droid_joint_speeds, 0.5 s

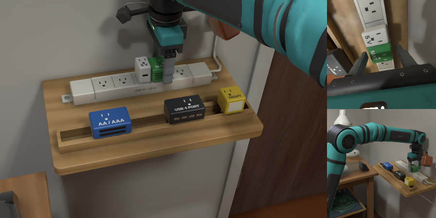R joints 1 18 87 0 75 100, 829 -15 52, 0 0 -100, 98 -19 0, 72. Camera 177 355 621, 63 -37 -68, -46 -88 5

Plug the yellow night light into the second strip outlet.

[0.00, -0.02, -0.07, 0.00, 0.09, 0.00, 0.34]
